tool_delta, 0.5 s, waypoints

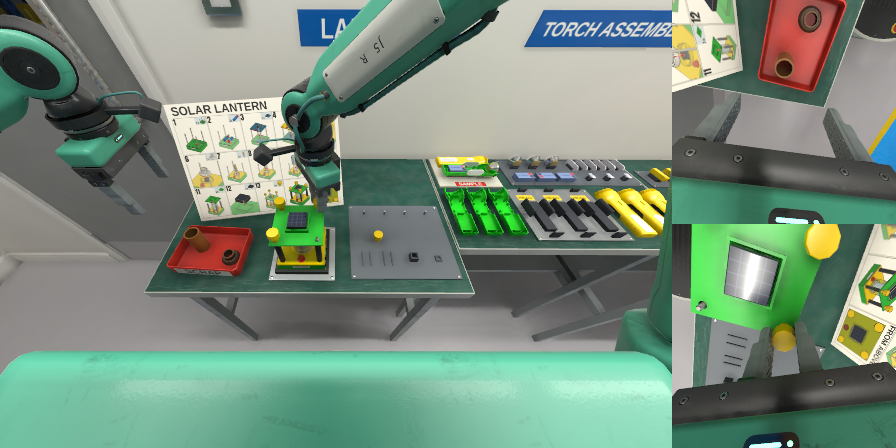R -38 368 349, -1 100 0, -47 0 88, 23. L -359 298 318, 0 100 1, 1 1 -100, 90. Base. Head 0 52. Camera 514, 0 79 61, 100 0 0

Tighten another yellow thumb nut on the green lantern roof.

R500500501501500398515 L500500500500500500500 B500500500
